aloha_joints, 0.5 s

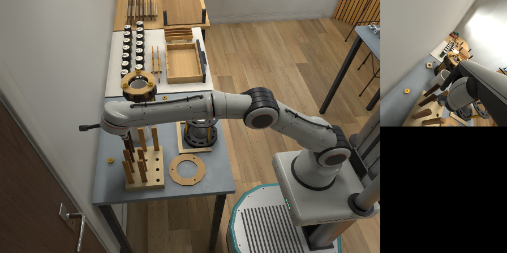R joints 3 48 50 -71 100 62, 781 -184 1059, 0 -5 -100, -1 -100 5, 4, tips 21 48 176, 22 85 178, 9 62 105, -14 57 94, -30 56 85. Torso joints 528. Base. Camera 618 544 1950, -8 -63 -77, -99 12 0
[0.053, 0.833, 0.865, -1.240, 1.739, 1.082, 0.03, 0.021, 0.048, 0.176, 0.022, 0.085, 0.178, 0.009, 0.062, 0.105, -0.014, 0.057, 0.094, -0.030, 0.056, 0.085, 0.528, 0.000, 0.000, 0.000]

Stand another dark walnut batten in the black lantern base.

[0.051, 0.858, 0.858, -1.228, 1.721, 1.112, 0.03, 0.021, 0.049, 0.176, 0.022, 0.084, 0.178, 0.008, 0.062, 0.105, -0.014, 0.057, 0.094, -0.030, 0.056, 0.085, 0.528, 0.000, 0.000, 0.000]
